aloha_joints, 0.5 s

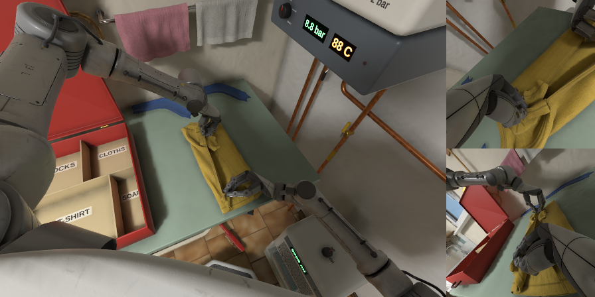R joints 13 27 -44 104 97 -42 10, 397 67 45, -58 78 -24, 80 60 -1, 0, tips 18 47 133, 26 60 136, 6 58 135, -11 53 132. L joints 79 50 -109 95 84 -35 5, 627 226 43, -19 32 -93, -49 79 37, 0, tips 18 -48 132, 25 -61 136, 6 -59 134, -11 -56 132. Torso joints 850. Base. Head 14 54. Camera 126 19 688, 56 14 -82, 25 -97 0
[1.371, 0.880, -1.907, 1.666, 1.463, -0.615, 0.085, 0.00, 0.018, -0.048, 0.132, 0.025, -0.061, 0.136, 0.006, -0.059, 0.134, -0.011, -0.056, 0.132, 0.227, 0.475, -0.775, 1.819, 1.699, -0.729, 0.168, 0.00, 0.018, 0.047, 0.133, 0.026, 0.060, 0.136, 0.006, 0.058, 0.135, -0.011, 0.053, 0.132, 0.850, 0.000, 0.000, 0.000, 0.251, 0.951]

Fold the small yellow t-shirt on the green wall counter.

[1.379, 0.840, -1.889, 1.625, 1.498, -0.639, 0.064, 0.00, 0.019, -0.062, 0.126, 0.023, -0.049, 0.131, 0.006, -0.054, 0.132, -0.011, -0.056, 0.132, 0.221, 0.470, -0.789, 1.832, 1.677, -0.715, 0.184, 0.00, 0.019, 0.063, 0.126, 0.023, 0.048, 0.130, 0.006, 0.053, 0.132, -0.011, 0.053, 0.132, 0.850, 0.000, 0.000, 0.000, 0.251, 0.950]
